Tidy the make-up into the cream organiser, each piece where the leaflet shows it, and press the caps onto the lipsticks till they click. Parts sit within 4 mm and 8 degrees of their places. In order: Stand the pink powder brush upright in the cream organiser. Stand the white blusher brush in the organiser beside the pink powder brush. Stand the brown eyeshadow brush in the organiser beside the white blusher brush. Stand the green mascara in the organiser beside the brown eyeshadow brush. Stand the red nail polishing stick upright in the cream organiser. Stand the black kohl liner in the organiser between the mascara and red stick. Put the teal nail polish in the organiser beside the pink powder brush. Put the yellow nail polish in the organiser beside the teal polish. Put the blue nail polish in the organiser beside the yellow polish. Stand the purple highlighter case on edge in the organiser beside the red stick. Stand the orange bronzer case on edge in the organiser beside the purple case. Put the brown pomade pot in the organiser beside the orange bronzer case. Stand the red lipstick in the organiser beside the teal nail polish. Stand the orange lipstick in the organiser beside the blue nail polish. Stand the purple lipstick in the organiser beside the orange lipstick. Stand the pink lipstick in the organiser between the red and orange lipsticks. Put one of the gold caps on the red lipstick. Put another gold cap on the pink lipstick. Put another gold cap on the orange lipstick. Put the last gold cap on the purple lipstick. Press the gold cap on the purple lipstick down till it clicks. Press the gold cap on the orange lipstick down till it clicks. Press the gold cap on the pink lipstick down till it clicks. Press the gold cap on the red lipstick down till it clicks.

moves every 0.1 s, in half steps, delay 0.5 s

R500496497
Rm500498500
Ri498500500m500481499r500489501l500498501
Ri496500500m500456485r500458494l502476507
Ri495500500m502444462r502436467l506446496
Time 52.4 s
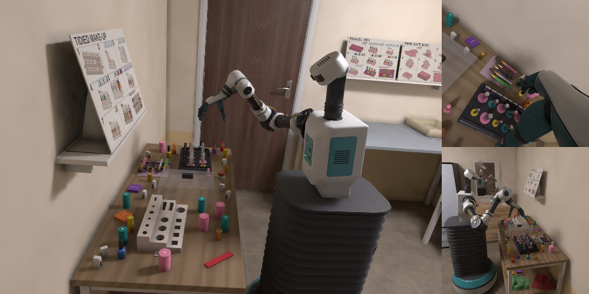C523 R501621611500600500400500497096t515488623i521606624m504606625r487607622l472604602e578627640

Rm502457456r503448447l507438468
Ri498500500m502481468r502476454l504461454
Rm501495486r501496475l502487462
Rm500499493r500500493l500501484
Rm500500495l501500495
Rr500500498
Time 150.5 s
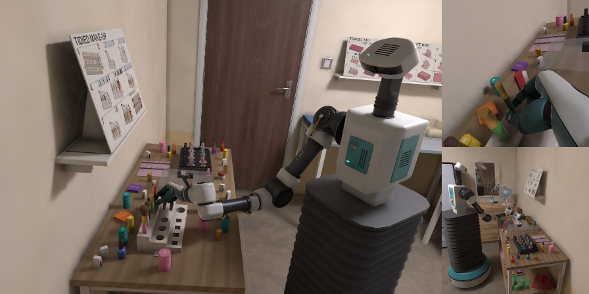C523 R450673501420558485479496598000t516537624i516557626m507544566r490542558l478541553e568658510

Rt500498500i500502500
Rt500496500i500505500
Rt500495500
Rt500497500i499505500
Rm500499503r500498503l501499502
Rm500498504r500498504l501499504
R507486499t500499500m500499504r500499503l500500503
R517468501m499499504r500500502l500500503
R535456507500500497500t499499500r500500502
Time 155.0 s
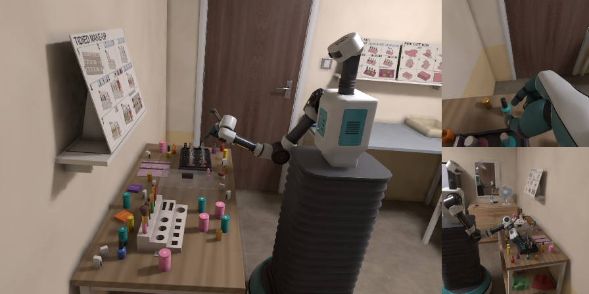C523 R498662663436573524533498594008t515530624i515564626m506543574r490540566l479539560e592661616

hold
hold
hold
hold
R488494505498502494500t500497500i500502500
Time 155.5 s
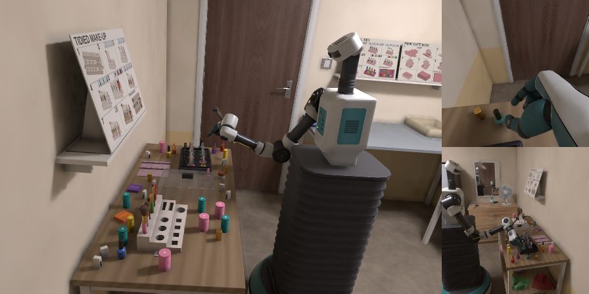C523 R499662665437573525535498594008t515530624i515564626m506543574r490540566l479539560e593661617

R473496515494504487500t500496500i500503500
R457500526489506481500
R452508530488508476500
R459518526489508478500
R471526519491506484500
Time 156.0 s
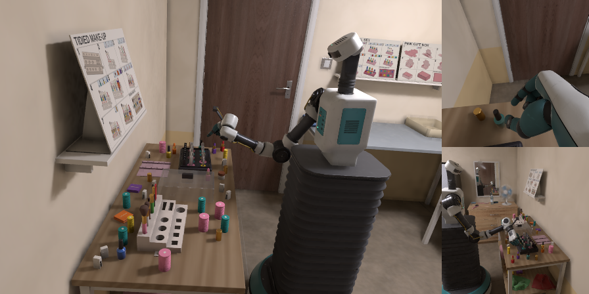C523 R499662666437574525535498594008t515530624i515564626m506543574r490540566l479539560e592660618

R488520507495502491500
R496506501
hold
hold
hold
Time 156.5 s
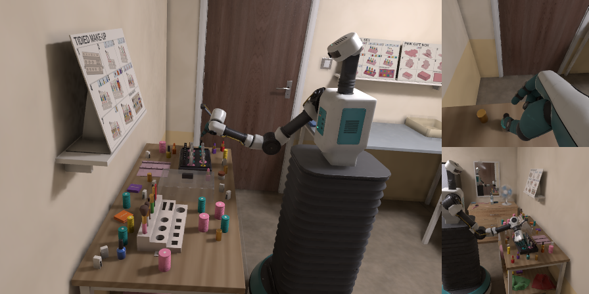C523 R489666672452585521540500592013t515527624i515566626m506543574r490540566l479539560e576649621

R502520499
R502542499501500502500
R503552497
R502538499
R502520499
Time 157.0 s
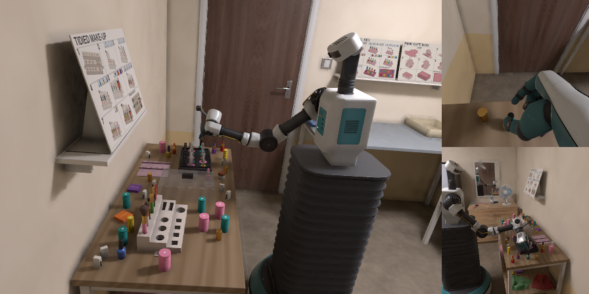C523 R488668673454587520540500592013t515527624i515566626m506543574r490540566l479539560e575648621

hold
hold
hold
Rt500505500i500495500
hold
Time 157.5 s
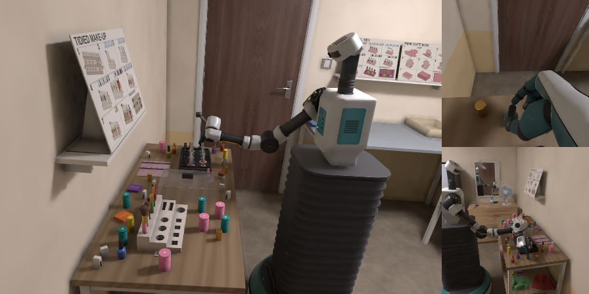C523 R488678673454586521540500592013t515527624i515566626m506543574r490540566l479539560e577650621

Ri500494500
Rt500504500i500494500
Ri500494500
Rt500503500i501494500
Rt500501500i500496499
Rt501506498i502493497m500500498r500500498l500500498
Rt501509497i501491496m500500497r500500497
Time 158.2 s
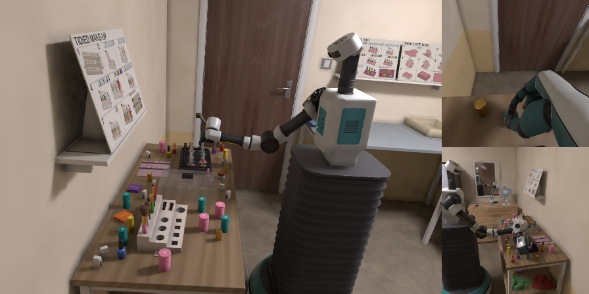C523 R488678673454586520540500592006t515531624i516562626m506543574r490540566l479539560e577650621

Ri501492497m500500497l501500497
R503482497t501510497i501491497m500500497r500500497l501501497
R503456497m500500497r500500497
R503426497m500500497l500500498
R505400496500498500500t501509498m500500497r500500497l500500498
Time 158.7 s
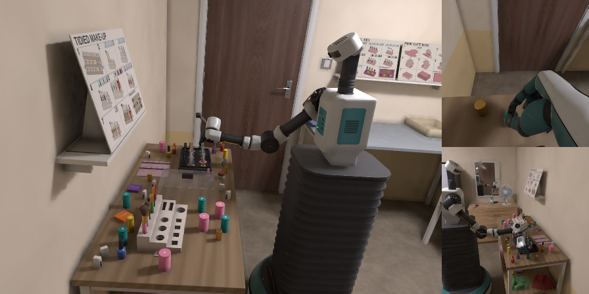C523 R488678673454586521540500592004t515532625i516557626m506543574r490540566l479539559e577650621

R507388496500496500500
R507380496500496500500m500500497r500501497l500501498
R510382497500496500500
R510382497500496500500
R512394495500496500500m500501497r500501498l500501498
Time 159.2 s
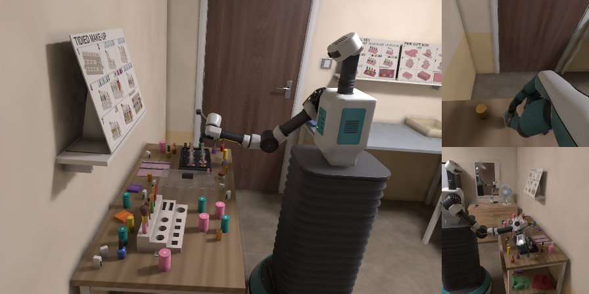C523 R488671673454586521540500592002t515533624i516557625m506544569r490540561l479540555e576649621

R512414495500496500500
R510444497502496499500
R506470498r499501499
hold
hold
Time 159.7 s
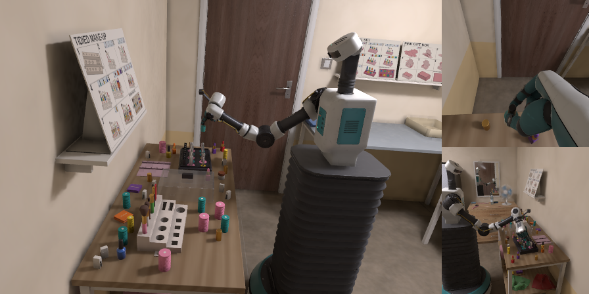C523 R490640673453586518537500593003t515533624i516557625m506544565r490541558l479541553e569641623

hold
hold
B502504506
B504511516
B507519529
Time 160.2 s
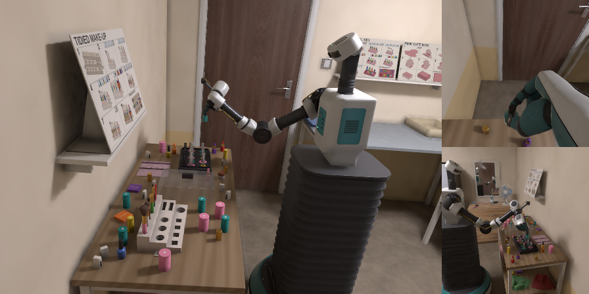C523 R491631672453586518535499594003t515533624i516557625m506545563r490542556l478541551e567638623

B510527540
R501494492 B513534551
B515540559
B516546568
B517550574
B518553579
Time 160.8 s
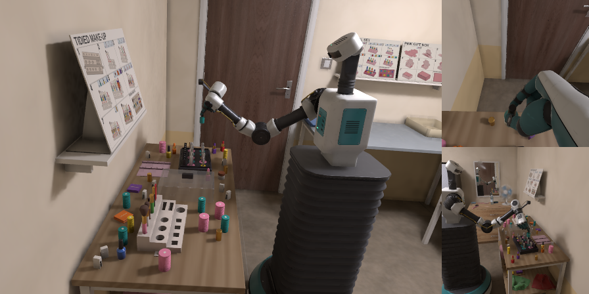C523 R485631663452586516531500595003t515533624i516557625m506545563r490542556l478541551e563638616

B519555582
B519556583
B518555582
B517552577
B517549573
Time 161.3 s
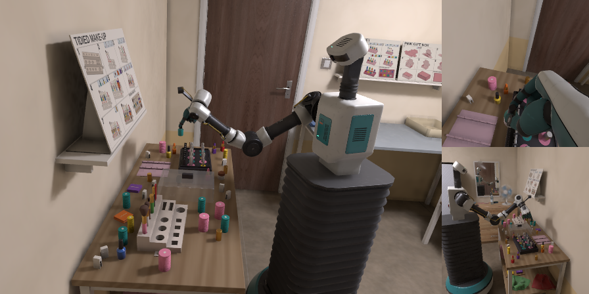C523 R461631604450586505509500600003t515533624i516557625m506545563r490542556l478541551e547638577

B516544566
B514539559
B512532548
B509525538
B506517525
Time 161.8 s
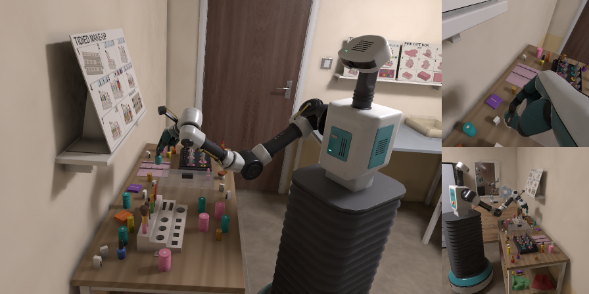C523 R450631515451586489477499597003t515533624i516557625m506545563r490542556l478541551e540639512

B503509514
hold
hold
hold
hold
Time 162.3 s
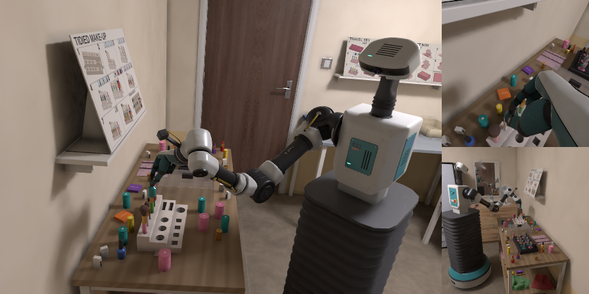C523 R456631464454586481460499592003t515533624i516557625m506545563r490542556l478541551e544639481

hold
hold
hold
hold
R512520508499494498500
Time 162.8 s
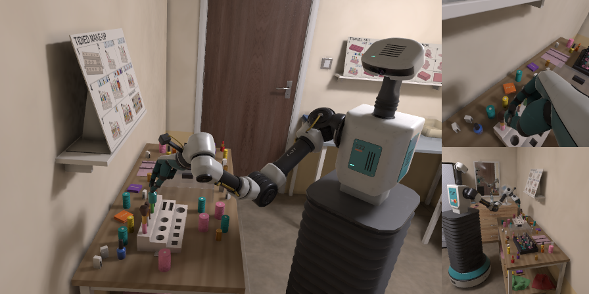C523 R456631462454586480459500591003t515533624i516557625m506545563r490542556l478541551e545639480

R522548513497490500500
R526580515497488500500
R522596513497490500500
R515608508499494498500
R512608505499496498500t501510497i501492498r500501500
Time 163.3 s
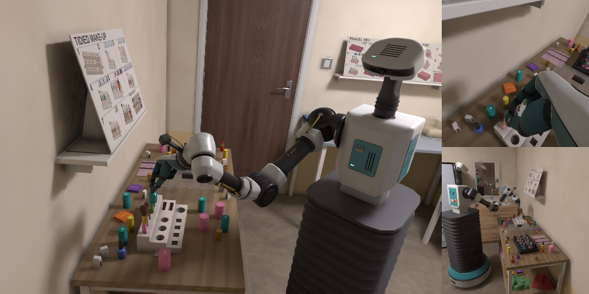C523 R457631461454586479459500591003t515533624i516557625m506545563r490542556l478541551e545640480

R510596502
R507570502498498501500
R504536502
R504512502
hold
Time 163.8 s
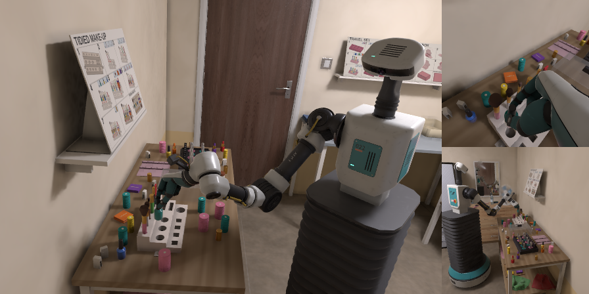C523 R461654464457586474452502587003t515533624i516557625m506545563r490542556l478541551e555653492

hold
R503496500
R503498497505500503500
R505502496511500507500
R506506495
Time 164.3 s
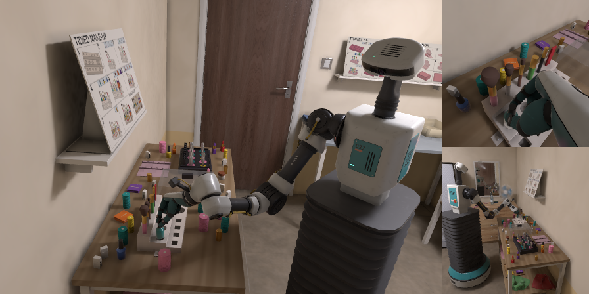C523 R462667464457586473450502587003t515534624i516558626m506545563r490543556l478541551e558657495

R506508498
R503506500501500502500
R501508502
R503508500
R503508500
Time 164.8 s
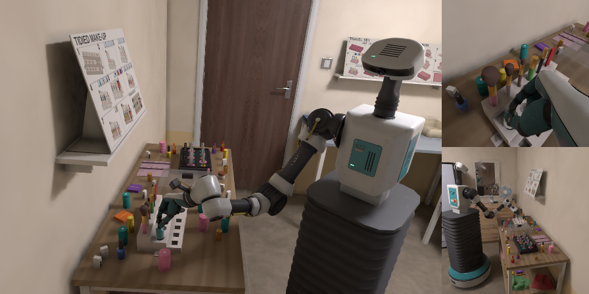C523 R462667464455586476450498587003t515534624i516558626m506545563r490543556l478541551e559657494

R503508500
R503508500
R503508500
R503504500
hold
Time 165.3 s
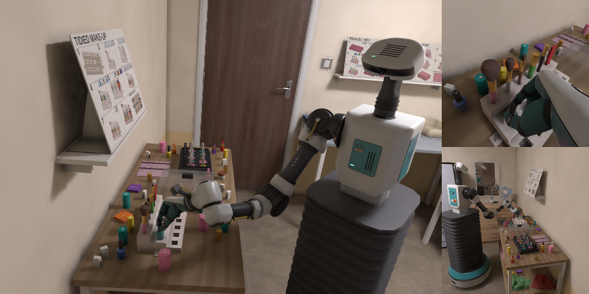C523 R462670464454586478450496587003t515534624i516558626m506545563r490543556l478541551e561658494

hold
Rt500505499i501495499
R503496500t500501500i500499500
R503494500t500498500i500502500
Rt500496500i499504500
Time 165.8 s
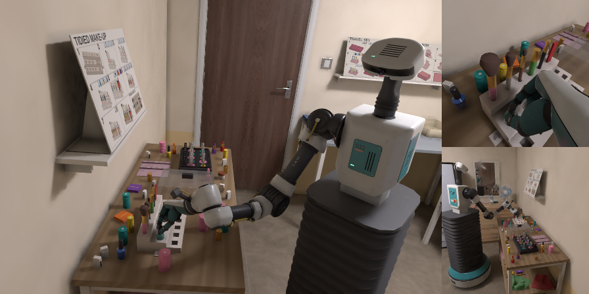C523 R462673464454586478450496587003t515534624i516558626m506545563r490543556l478541551e561658494

R503494500t500492500i499510499m500500502r500499502l500499501
R506490500t500492500m500499505r500498503l500499503
R512480505t500497500i500505499m500497506r501497505
R522470508m500499507r500499506l501499505
R537468510i500499500r500499505
R553470513m500501504r500500504l500500503
R556482513499500498500l500500502
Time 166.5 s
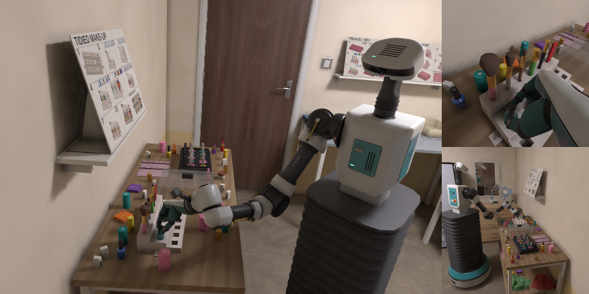C523 R462673464454586478450496587014t515526624i515567626m507545565r490542558l478541552e561658494

R549492511i500499500m500500502r500500502l500499502
R531498506m500500502l501499502
hold
hold
hold
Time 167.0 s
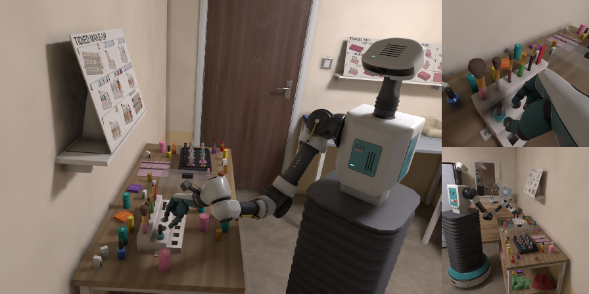C523 R472667467454586477450497587014t515526624i515568626m507543572r490540565l478540557e566661497

hold
hold
R503496500498498501500 B499497498
B498492494
B497485488
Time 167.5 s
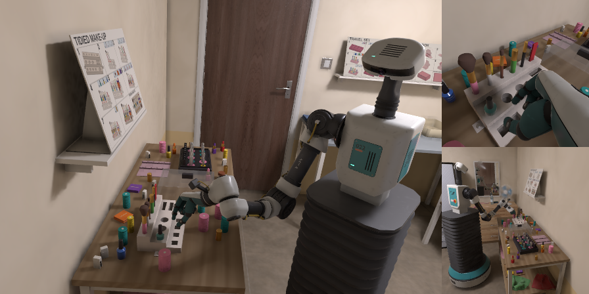C523 R475667468455586477450497587014t515526624i515567625m507543574r490540566l479539559e569663497

B495479483
B493474479
B491469475
B490464471
B489459468
B488455465
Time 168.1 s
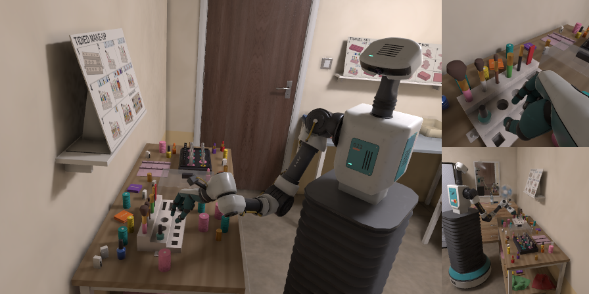C523 R472667477454586478452497588014t515526624i515567625m507543574r490540566l479539559e566663505

B487452462
B486450459
B486448458
B486448458
B485447458
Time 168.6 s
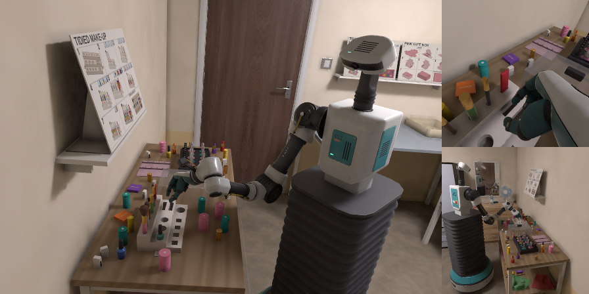C523 R462667512452586482462497592014t515526624i515567625m507543574r490540566l479539559e559663530

B485448458
B486449459
B487451461
B487454463
B488457466
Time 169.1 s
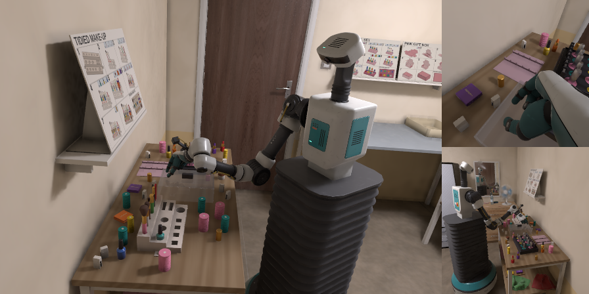C523 R455667562450586490476498597014t515526624i515567625m507543574r490540566l479539559e554663565

B489461469
B491466473
B492471476
B494476480
B496481485
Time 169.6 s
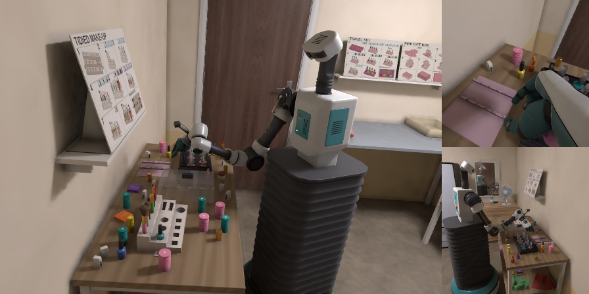C523 R456667606449586496488498599014t515526624i515567625m507543574r490540566l479539559e554663593

B497488491
B498494495
hold
hold
hold
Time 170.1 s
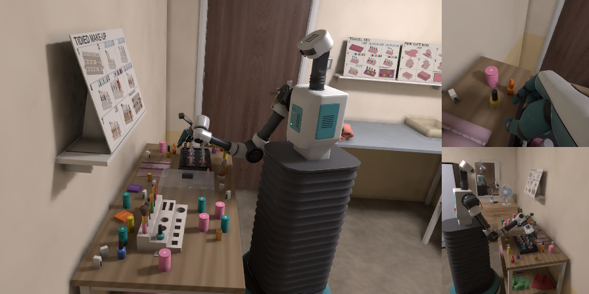C523 R459667637449586501498498600014t515526624i515567625m507543574r490540566l479539559e556663618

hold
hold
hold
hold
R487496503
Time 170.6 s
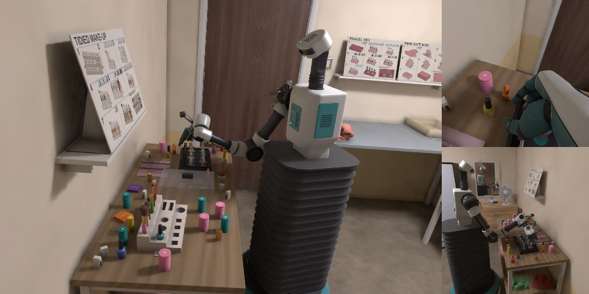C523 R460667640449586501499497600014t515526624i515567625m507543574r490540566l479539559e556663620

R466496510499500498500
R448496515497500500500
R440498516497500500500
R445500515497500500500
R458500512
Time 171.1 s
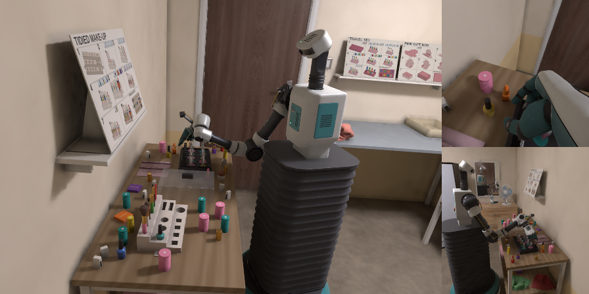C523 R459667640449586501499497600014t515526624i515567625m507543574r490540566l479539559e556663621

R478500505
hold
hold
hold
hold
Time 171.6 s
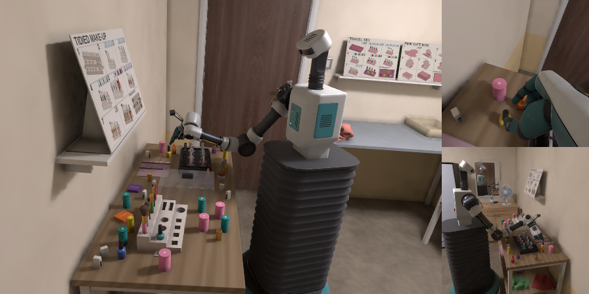C523 R445668644450587500499500600014t515526624i515567625m507543574r490540566l479539559e545656622

R502522499
R502544499
R503552500499500498500
R503538500
R502520499
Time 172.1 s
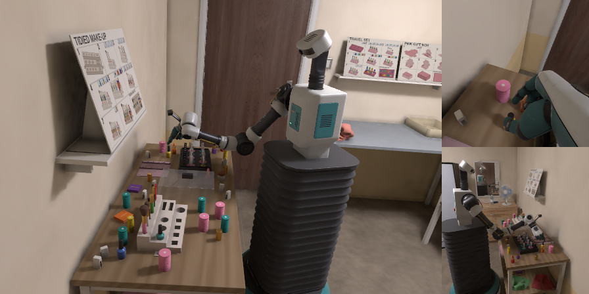C523 R444668644450586500499500600014t515526624i515567625m507543574r490540566l479539559e544656622

R503504497
hold
hold
hold
Rt500504500i500495500
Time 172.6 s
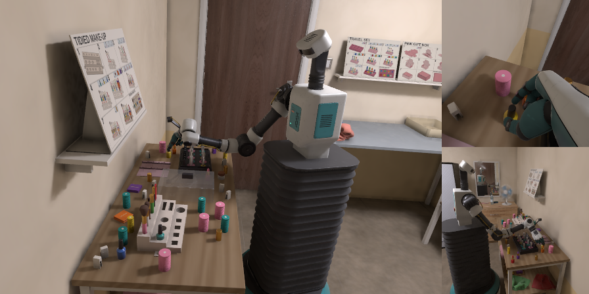C523 R444678645450587499499500600014t515526624i515567625m507543574r490540566l479539559e547657622

R502496499
Rt500504500i501494500
Rt500504500i501494500
Rt500504500i501494500
Ri500494500
Rt499500500i500498499
Rt500504499i501494498m500500499r500500499
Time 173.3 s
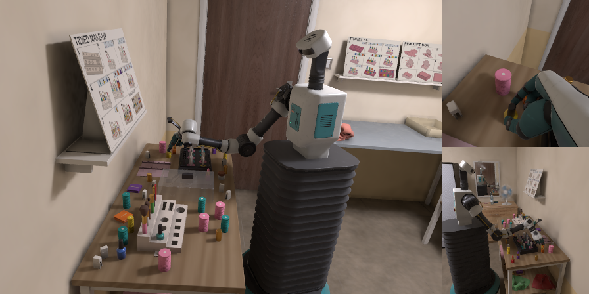C523 R444678644450587499499500600009t515530624i515563626m507543574r490540566l479539559e547658622

Rt501509497i502491496m500500497r500500497l500500498
Ri501492497l501500497
R502484499t501510497i501492497m500500497r500500497
R502462499i501492498m500500497r500500497l501501497
R512434495m500500497r500500497
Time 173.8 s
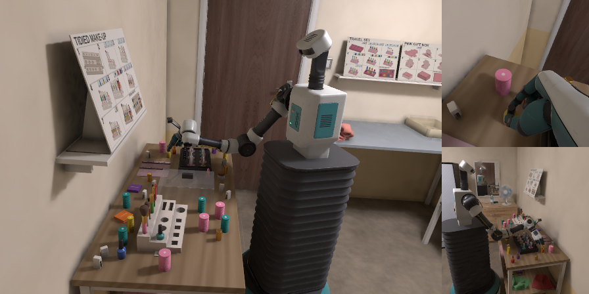C523 R444678644450587499499500600004t515531625i516558626m507543574r490540566l479539559e547658622

R528416490t500508498m500500497r500500497l500500498
R544410481m500500497r500500497l500500498
R554414478
R556424477t501509498m500500497r500501497l500501498
R547440479
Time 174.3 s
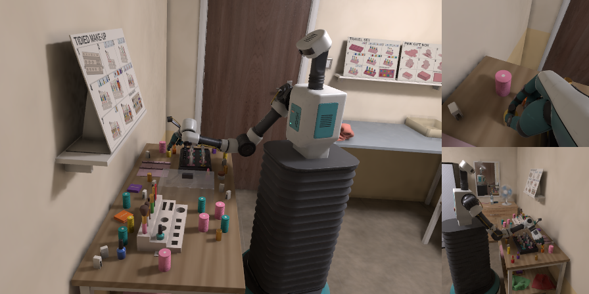C523 R444674644450587499499500600002t515533624i516557625m507543570r490540562l479539555e546657622

R530458483m500500497
hold
R505492496m500501498r499501499l500501499
hold
hold
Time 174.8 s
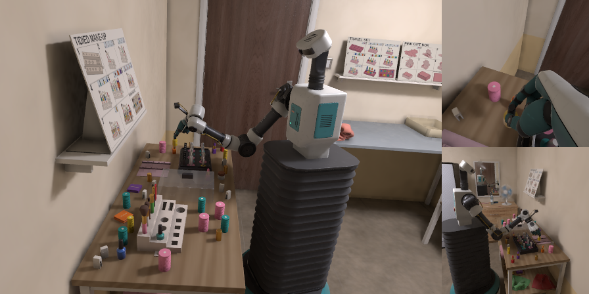C523 R454656641450587499499500600003t515533624i516557626m507544566r490540558l479540553e547657621

Rr500502499
B501506505
B502516515
B504528527
B505539537
B506549546
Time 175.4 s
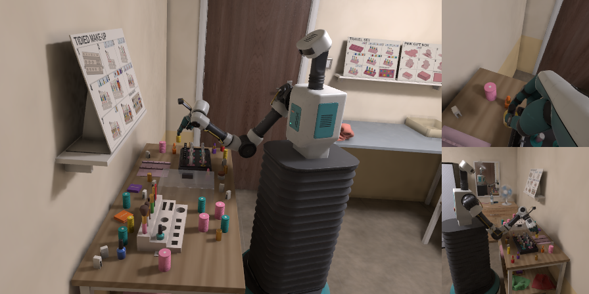C523 R458651639450587499499500600003t515533624i516557626m507545563r490542556l478541551e547658619

B506558554
B507563560
B507567563
B507569565
B506569565
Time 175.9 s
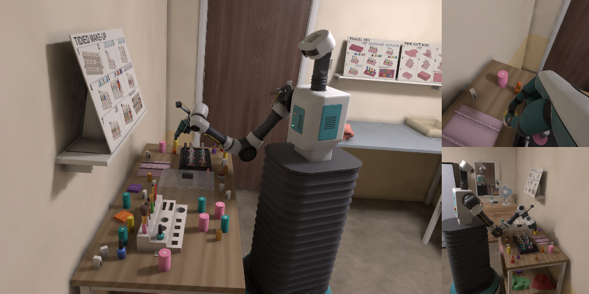C523 R456651618450587495492501600003t515533624i516557626m507545563r490543556l478541551e546658603

B506566562
B506561558
B506554552
B505545543
B505535533
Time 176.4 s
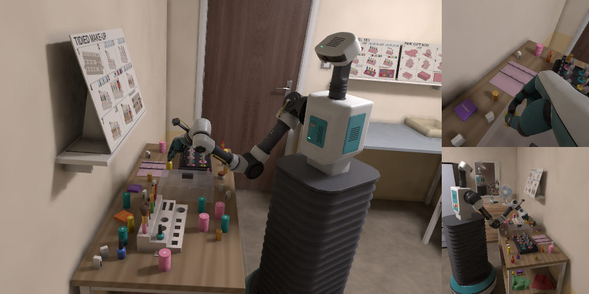C523 R458651545453587484469500595003t515533624i516557626m507545563r490543556l478541551e550658547

B503524523
B502512512
hold
hold
hold
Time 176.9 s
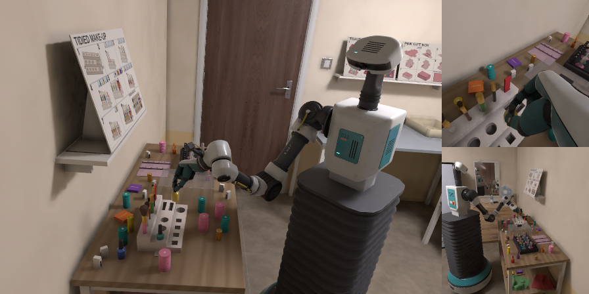C523 R473651489457587476452500587003t515533624i516557626m507545563r490543556l478541551e561658512

hold
hold
hold
hold
hold
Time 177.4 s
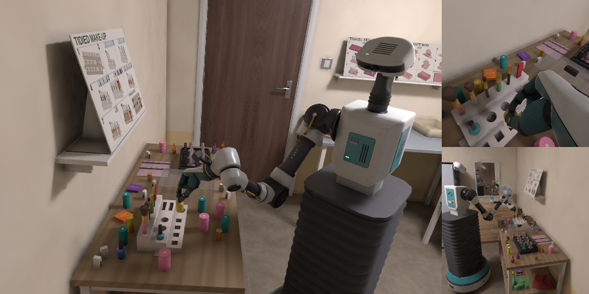C523 R476651481458587474449500586003t515533624i516557626m507545563r490543556l478541551e563658508

hold
hold
R489512496
R471532490
R454552486500502503500
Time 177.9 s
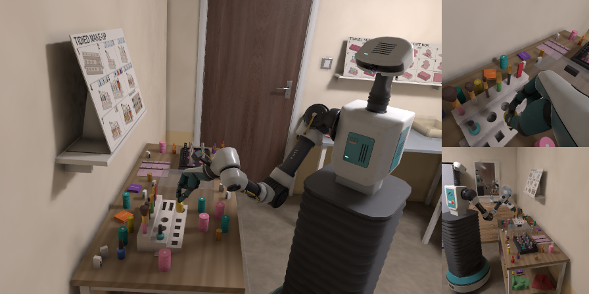C523 R476651481457587474449500586003t515533624i516557626m507545563r490543556l478541551e563658508

R446560485
R452556486
R463542490498502501500
R481520493
hold
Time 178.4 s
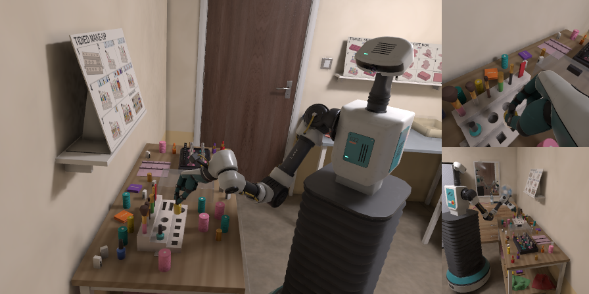C523 R472656480457587474449500586003t515533624i516557626m507545563r490543556l478541551e562657508

hold
hold
hold
R503498500
R503502500501500502500
